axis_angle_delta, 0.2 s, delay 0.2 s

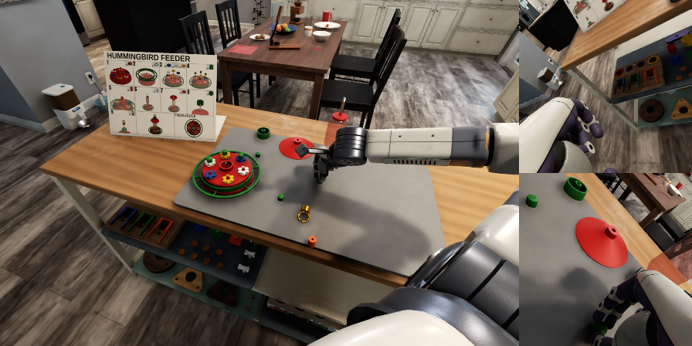R 458 -481 34, 0 0 -100, 84 -55 0, 10, tips 15 34 124, 24 58 126, 6 59 125, -10 40 63, -21 39 57. L 450 340 76, 8 -4 -100, -90 42 -9, 23, tips 17 -20 106, 16 -73 108, 6 -44 74, -10 -40 66, -21 -39 59. Base. Head -33 44. Camera 119 -45 546, 61 -39 -69, -54 -84 0

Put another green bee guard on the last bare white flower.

right position: 3.8 5.6 4.8; rotation: -0.01 0.00 1.00 9.7; gripper: 0.0; thumb: 0.1 0.8 -0.2; index: -0.1 -0.4 -0.2; middle: 0.0 -0.4 -0.2; ring: 0.0 0.0 -0.5; little: 0.1 0.1 -0.3
left position: 0.0 0.0 0.0; gripper: 2.3; thumb: 0.0 0.0 0.0; index: 0.0 0.0 0.0; middle: 0.0 0.0 0.0; little: 0.0 0.0 0.0
base: 0.0 0.0 0.0
